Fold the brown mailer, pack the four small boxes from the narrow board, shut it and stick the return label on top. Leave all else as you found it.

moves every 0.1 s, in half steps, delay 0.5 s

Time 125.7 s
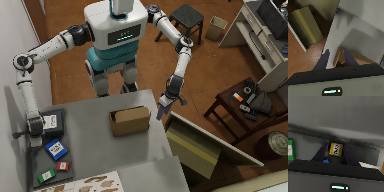C559 R387818346473596490465500594057e382730420 L560778384492597477430478432055e586729470

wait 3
R499456502
R500410500
R503394502500498500500
R510400507500496500500
R536422519500486500500
R562446533502476501500
R580474543502468501500
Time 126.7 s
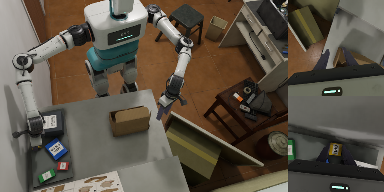C559 R386811346473596489465500594047e380729422 L560779384492597477430478432055e586729470

R590494546503464500500
R593504548504462498500
R595504550502462497500
R594504551502462497500
R595504552502462497500e511490491
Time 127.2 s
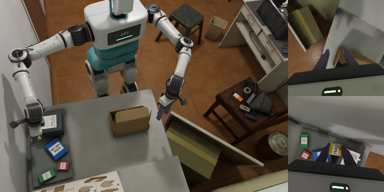C559 R394791350474596486455501589047e377728426 L560778384492597477430478432055e586729470

R597506551501462498500e516482485
R595504550501462498500e521486478
R594504551504462498500e526486474
R594504551504462498500e531484471
R593502548501462498500
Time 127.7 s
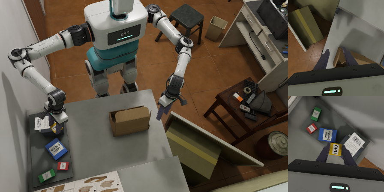C559 R422790364482596478424500565047e377728426 L560778384492597477430478432055e585728470

R594504551501462498500
R594504551502462497500
R595504550502462497500
R595506547501464498500
R598510542500466497500e574480463
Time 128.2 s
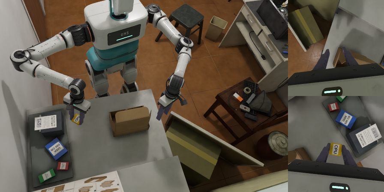C559 R446791376490596474407500537047e382724420 L560779384492597477430478432055e585729470

R600516533498468499500
R599522523497470500500
R600528516496472499500
R593528511497474498500
R557516507498484499500
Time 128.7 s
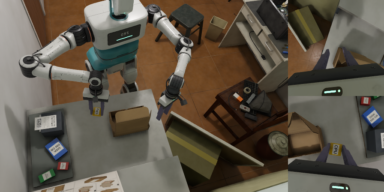C559 R472792389500596473400501502047e397720409 L560778384492597477430478432055e585729470

R519504501
hold
hold
R498500499
hold
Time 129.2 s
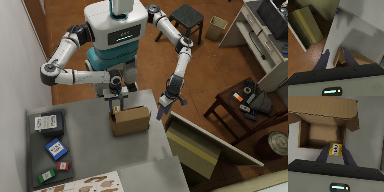C559 R499799395507596472403500474047e422718400 L561779384492597477430478432055e585729470

R498500499
R500500497
R500500497
hold
hold
R508532476
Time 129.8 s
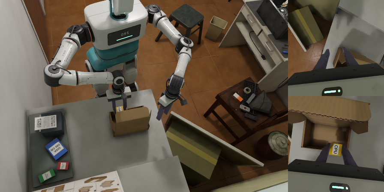C559 R502799395508596472404500472047e424719400 L560778384492597477430478432055e586729470

R514566453
R511578458e519532494
R507570478
R504554488
R503540492498502499510
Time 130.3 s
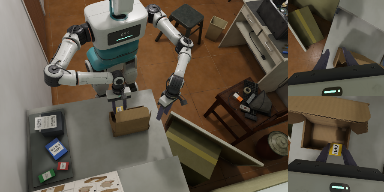C559 R502800394508596472404500472047e424719400 L560778384492597477430478432055e586729470

R501520496498502499509
R500506500
hold
hold
hold
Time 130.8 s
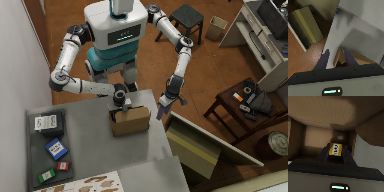C559 R504819386508596472404500473047e429728398 L560778384492597477430478432055e586729470

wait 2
R497468508
R493436517
R491426526
R488430531
R484434535
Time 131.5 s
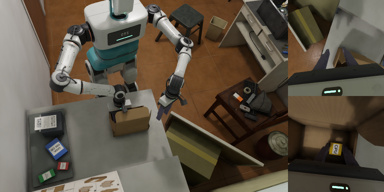C559 R504820386508595471404500473056e429728398 L560778384492597477430478432055e586729470

R476440537503504500500
R447454515508532496500
R417468491514564491500e420490521
R403476476517580487500
R404480469515582489540
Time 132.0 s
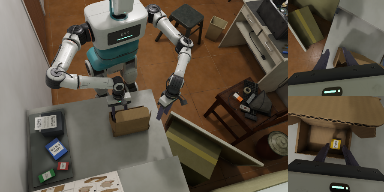C559 R502805391508595471404500473056e424721399 L560778384492597477430478432055e586729470

R411486455514580495540
R418494440510580500540
R421498432507580500540
R423500429506580502540e479502512
R426500429506580502539e487498508
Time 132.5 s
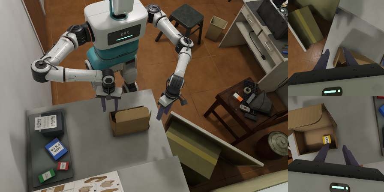C559 R485793394505597477401508514056e407718405 L560778384492597477430478432055e586729470

R428500430504578501500
R428500430504578501500
R428500430506578502500
R429500431506578502500
R429502431503576502500
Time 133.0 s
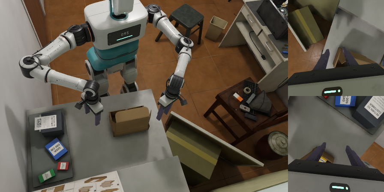C559 R462791378494599487439507579094e395721411 L560778384492597477430478432055e586729471

R429506431502572504500
R430508429502568504500
R435512433501558506500
R439514438500548510500
R459512455499532509500
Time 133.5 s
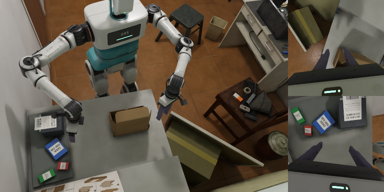C559 R441791359489599501511500599112e395722410 L560778384492597477430478432055e586728471

R484506478
hold
R500500500499498502500
hold
R501500498
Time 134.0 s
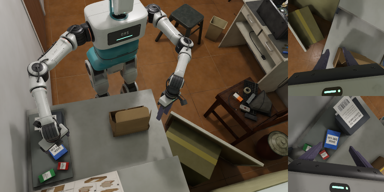C559 R422793341489599512567498575112e406724404 L560778384492597477430478432055e586728471

hold
R500508500
R499544502498502499500
R497578500e498524499
R497586500
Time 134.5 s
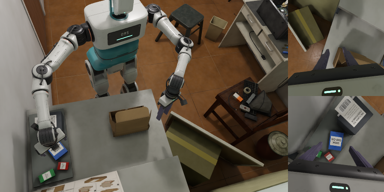C559 R420794339487598513571500571112e409725403 L560778384492597477430478432055e586728471

R500576500
R500560500
R500544500
R500522500
hold
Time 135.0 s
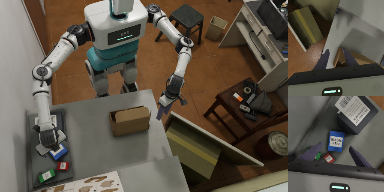C559 R420803339488598512571500570112e409728403 L560778384492597477430478432055e586729470

hold
R500500500500500500460
R500500500500500500460
R500500500500500500460
hold
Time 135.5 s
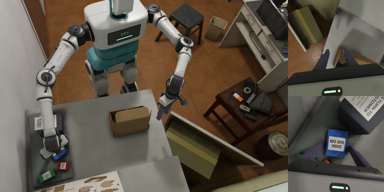C559 R419818339488599512571500570112e411734402 L560778384492597477430478432055e586729470

R500500500500500500474
hold
hold
hold
R500500500500500500490
hold
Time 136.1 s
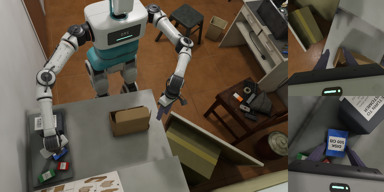C559 R420818339488599512571500570076e411734402 L560778384492597477430478432055e586729470

hold
R500452500
R500406500
R503386502501498498500
R512394511501492498500
R539424528500474497500
R565456550499456494500
R580484563499446492500
R585500567499442492500e471492516
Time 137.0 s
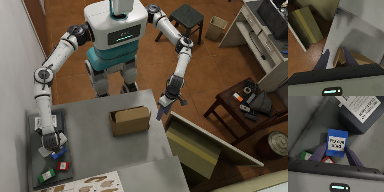C559 R420808339488599511571501570075e408729403 L560779384492597477430478432055e586729470

R586508568499440492500
R583508573499438492500
R570508584499436492500
R557506591498434496500
R545502597497434498500
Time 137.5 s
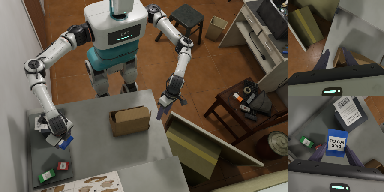C559 R432790348489599506547500588075e399722408 L560778384492597477430478432055e586729470

R539502603495434496500
R538502604495432496500e482498514
R541502599496432499500
R560504584495432504500
R584508561492430504500
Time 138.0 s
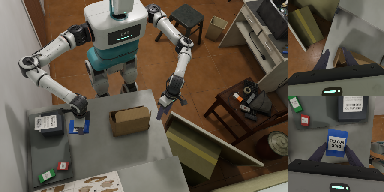C559 R453792369493600497489502599075e393722411 L560778384492597477430478432055e586728470

R601510534491434506500
R607512516492440507500e606480453
R610510509491442506500e616480463
R611510507491442506500e612486473
R611512507489442505500e612496483
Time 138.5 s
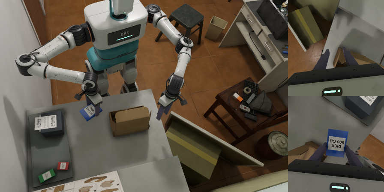C559 R465792396498599487432508572075e392721412 L560778384492597477430478432055e585729470

R612512505488442506500e604498490
R612510505488442506500e603500498
R604508507491448506500e591502504
R566506504493468502500
hold
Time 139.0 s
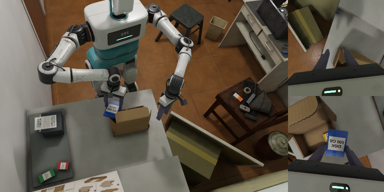C559 R495795400501598479402506521075e421716401 L560778384492597477430478432055e586728470

R500500497500498497500
hold
R500498500
hold
hold
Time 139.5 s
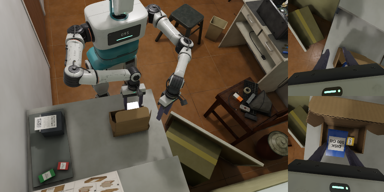C559 R521798402507596472403499474075e447717400 L561779384492597477430478432055e585729470

hold
R503498500
hold
hold
hold
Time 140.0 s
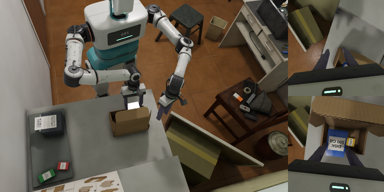C559 R521798402508596472404500473075e446717400 L560778384492597477430478432055e586729470

R505528469
R512558442
R510576453
R505576479
R501560496
R501542498500500500511
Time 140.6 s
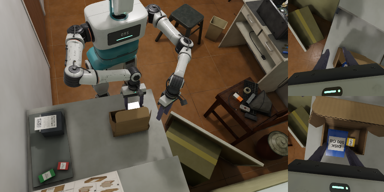C559 R522798401508596472404500473075e446717400 L560778384492597477430478432055e586729470

R501522498
hold
hold
hold
hold
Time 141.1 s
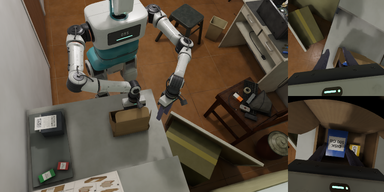C559 R524817393508596472404500473075e448727399 L560778384492597477430478432055e586729470

hold
hold
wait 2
R499502502
hold
hold
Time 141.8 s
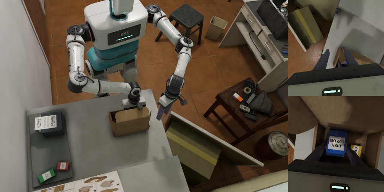C559 R524818392508596472404500473086e449728399 L560778384492597477430478432055e586729470

hold
R496468509
R494436518
R490426525
R486430529
R484434535e491454506
R477440535500502500500e484458505
R442460512500512503500
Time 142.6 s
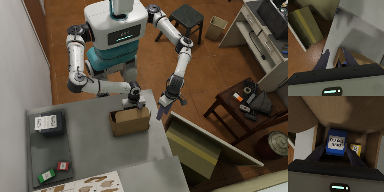C559 R523816394508596472404500473086e448727399 L560779384492597477430478432055e586729470

R407480484499524504500
R391490473499530504500
R390490471501530506500
R392490468501530506500
R394490462499530504488
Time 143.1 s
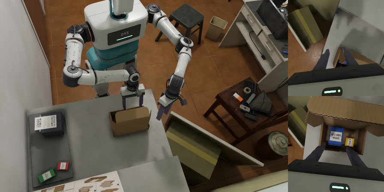C559 R519797402508596472404500474086e444716400 L561778384492597477430478432055e586729470

R401492450498532506500e421502519
R407494437496532505500e435504522
R421496422495530504500e446506520
R428500412494528505500
R434500407492528504500
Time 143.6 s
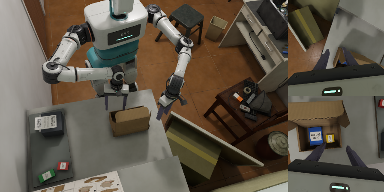C559 R488792395497596471400497502086e415715402 L560778384492597477430478432055e586729471

R436500408492530504500
R436500408492530504500
R436500408491528506500
R436500408491528506500
R436500408490528503500e504500498
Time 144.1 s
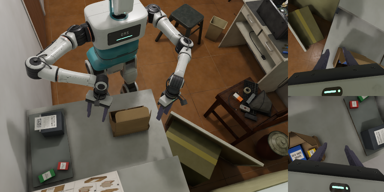C559 R467791378486594470404494527074e403717407 L560778384492597477430478432055e586729471

R437500410490528503500e511498495
R437498410490526503500e520502490
R438500408492526504500e531506485
R438502408490526503500e537508483
R438506408490524503500
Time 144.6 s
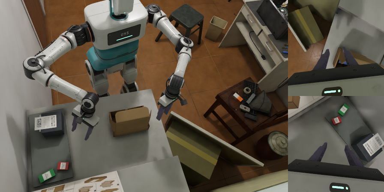C559 R448791353474592470416493553074e400719408 L560778384492597477430478432055e586729471

R441508412490520503500
R448510422490516503500
R456510431490512503500
R465508440493510502500
R482504464
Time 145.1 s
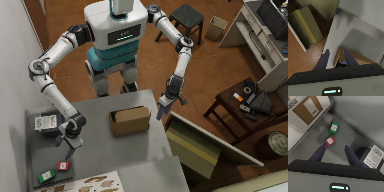C559 R430791329464589472433496574074e407720404 L560778384492597477430478432055e586729471

R497502488496500502500
R502500497
hold
hold
hold
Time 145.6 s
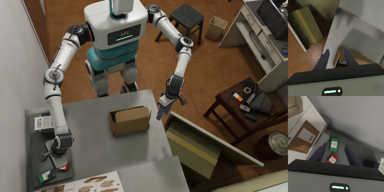C559 R415794309457587474446499584074e424727399 L560778384492597477430478432055e586729470

R501500498
hold
hold
hold
hold
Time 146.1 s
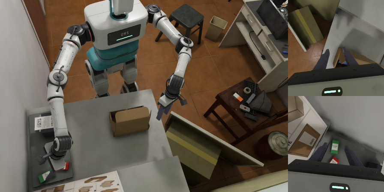C559 R415794308457586472446500584074e426728399 L560778384492597477430478432055e586729470

hold
Re498506499
R500506500
R494538495
R489572492
R490584493
R494576495498500499500
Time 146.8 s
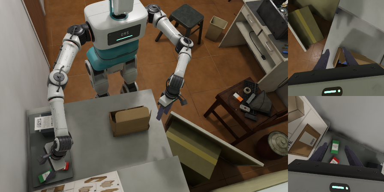C559 R415794307457586472446500584074e426728398 L560778384492597477430478432055e586729470

R498560499e555554506
R499544502e554544507
R500528507e526526504
R500506500e507510500
Re500502500
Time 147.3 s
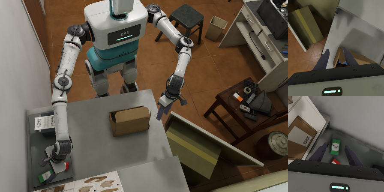C559 R413807306457586473446499584074e431737398 L560779384492597477430478432055e586728471

R502500501500500500460
R500500500500500500460
R500502500500500500460
hold
R500500500500500500472
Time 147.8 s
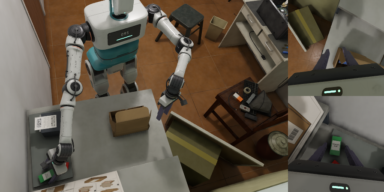C559 R413817306457586472446500584074e440746399 L560778384492597477430478432055e586728470

hold
hold
hold
R500500500500500500490
hold
